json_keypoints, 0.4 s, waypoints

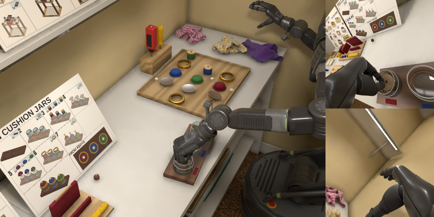R 410 -321 183, 89 -22 -41, 43 9 90, 96, tips 15 -12 123, 21 106 124, 4 106 125, -13 107 122, -28 104 102. L 380 645 69, 0 0 -100, -85 -53 0, 0, tips 15 -42 124, 16 -53 126, 7 -44 68, -10 -41 61, -21 -40 55. Base. Camera 44 1491 1025, 34 -70 -63, -90 -44 0
{"right": {"points": [304.1, -294.1, 231.5, 385.2, -326.1, 130.7, 435.7, -315.5, 234.6], "thumb": [14.9, -12.1, 123.0], "index": [21.1, 105.7, 124.2], "middle": [4.0, 106.4, 125.3], "ring": [-12.5, 106.7, 121.6], "little": [-28.2, 104.4, 102.2]}, "left": {"points": [379.9, 644.8, 188.7, 371.3, 639.5, 68.7, 388.3, 650.1, 68.7], "thumb": [14.7, -41.7, 124.4], "index": [16.4, -52.6, 125.6], "middle": [6.6, -43.9, 68.2], "ring": [-9.9, -41.2, 61.0], "little": [-21.2, -40.2, 54.9]}, "base": [0.0, 0.0, 0.000]}

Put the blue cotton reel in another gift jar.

{"right": {"points": [303.9, -294.0, 231.4, 385.0, -326.0, 130.7, 435.4, -315.3, 234.6], "thumb": [14.9, -12.0, 123.1], "index": [21.1, 105.6, 124.3], "ring": [-12.6, 106.7, 121.6]}, "left": {"points": [379.7, 644.3, 201.6, 370.9, 639.1, 81.7, 387.9, 649.7, 81.6], "thumb": [15.2, -46.7, 122.9], "index": [17.1, -47.0, 123.6], "middle": [6.5, -43.8, 68.7], "ring": [-10.0, -41.5, 61.6], "little": [-21.5, -40.3, 55.6]}}
